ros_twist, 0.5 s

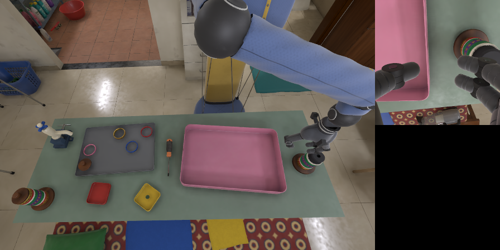R 728 174 186, 2 2 -100, 17 99 2, 51, tips 0 -36 166, 15 37 169, -15 37 169. Base. Camera 997 -295 914, -48 -3 -88, 1 100 -4

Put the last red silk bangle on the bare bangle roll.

twist: {linear: {x: -0.059, y: -0.238, z: 0.001}, angular: {x: 0.00, y: 0.00, z: -0.27}}
gripper: {position: 0.054}
thumb: {thumb_x: 0.000, thumb_y: 0.001, thumb_z: -0.001}
index: {index_x: 0.000, index_y: 0.000, index_z: -0.001}
middle: {middle_x: 0.000, middle_y: 0.002, middle_z: -0.001}
cmd_vel: {linear: {x: 0.000, y: 0.000}, angular: {z: 0.000}}
